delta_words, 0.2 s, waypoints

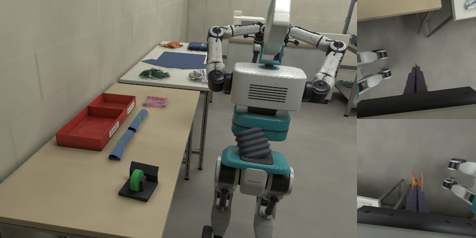R 606 484 1833, -9 98 16, -21 14 -97, 2. L 489 484 1858, -4 99 15, 21 -14 97, 2. Base. Camera 770, 2 42 91, 100 -5 0

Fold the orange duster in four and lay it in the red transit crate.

R near 1 tipaway 0 close 2 L near 1 tipaway 0 close 2 B551500500
